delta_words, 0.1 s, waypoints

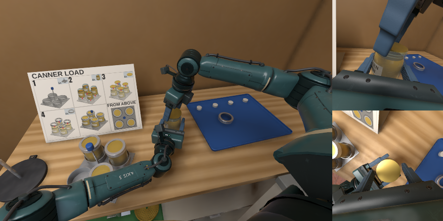R 25 379 441, -20 97 13, 56 0 83, 76. L 31 433 451, 25 0 97, 97 0 -25, 67. Base. Head -27 40. Camera 546, 0 65 76, 100 0 0

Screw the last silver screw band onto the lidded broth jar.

R right 1 up 1 tipaway 0 L left 1 down 1 tipaway 0 close 10 B500500500 E501500
